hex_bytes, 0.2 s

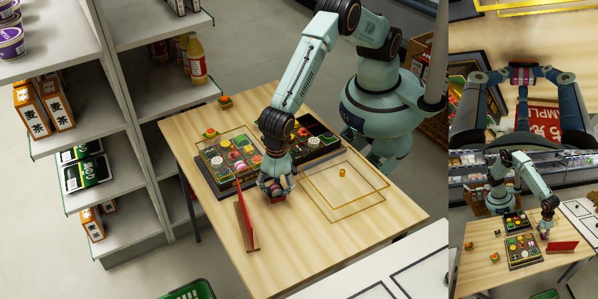R 74 884 781, -1 100 0, -21 0 -98, 34, tips 0 -26 146, 22 14 146, -21 12 145. Base. Camera 927, -6 67 74, 100 10 0

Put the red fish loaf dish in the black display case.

7FE8027F3800800800DCE8007D680883781D8157D481E81E800800800
